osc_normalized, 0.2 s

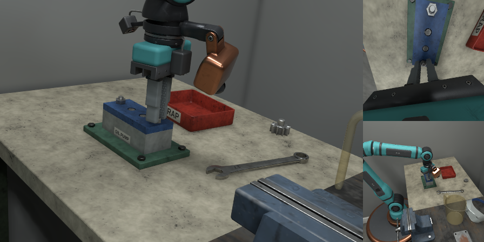R 386 -34 78, 0 0 -100, 93 36 0, 16. Camera -76 -586 339, 64 68 -35, 75 -65 11

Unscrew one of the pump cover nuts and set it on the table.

[0.001, 0.000, -0.006, 0.000, 0.000, 0.648, 1.00]
